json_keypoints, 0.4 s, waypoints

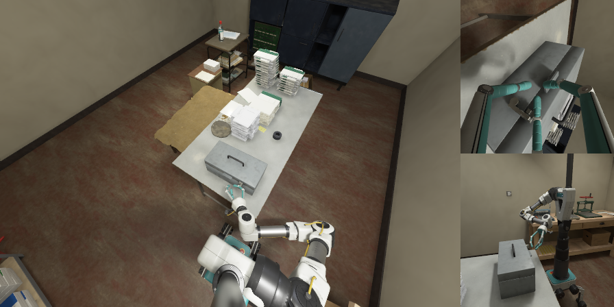R 357 197 152, 57 61 -55, 56 20 81, 26, tips 0 -20 200, 17 10 200, -17 9 200. Camera 51 28 1142, 45 26 -85, 50 -87 0
{"arm": {"points": [288.0, 123.5, 218.2, 343.8, 191.8, 133.6, 369.5, 201.2, 170.8], "thumb": [0.0, -19.5, 199.8], "index": [17.1, 9.6, 199.8], "middle": [-16.9, 9.5, 199.8]}}

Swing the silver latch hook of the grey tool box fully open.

{"arm": {"points": [262.9, 111.2, 189.3, 346.6, 162.0, 116.2, 368.5, 162.9, 156.3], "thumb": [0.0, -20.3, 199.9], "index": [17.0, 9.4, 199.8], "middle": [-17.8, 10.1, 199.9]}}
